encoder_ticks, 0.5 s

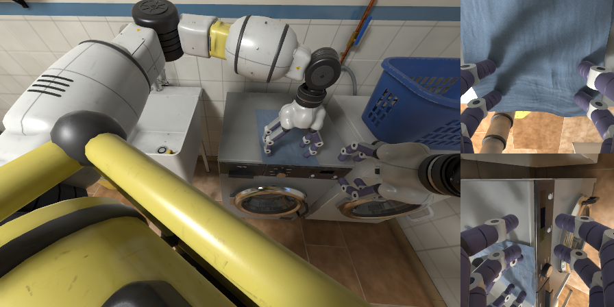R joints 99 50 -93 133 -113 68 58, 635 -163 920, 49 29 -82, -71 -42 -57, 59, tips 29 -43 235, 29 42 235, -29 42 235, -29 -42 235. L joints 105 23 -101 100 -78 82 16, 649 77 875, 1 0 -100, 51 -86 0, 135, tips 29 79 235, 29 -81 234, -29 -79 234, -29 81 234. Torso joints 536. Camera 134 42 1395, 52 34 -78, 55 -84 0
3169,2617,985,3562,760,2826,2712,59,29,-43,235,29,42,235,-29,42,235,-29,-42,235,3238,2307,894,3186,1157,2982,2228,135,29,79,235,29,-81,234,-29,-79,234,-29,81,234,536

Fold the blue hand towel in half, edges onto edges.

3169,2617,985,3562,760,2826,2712,60,29,-43,235,29,43,235,-29,43,235,-29,-43,235,3236,2302,897,3207,1159,2977,2258,134,29,79,235,29,-81,235,-29,-80,235,-29,82,235,536
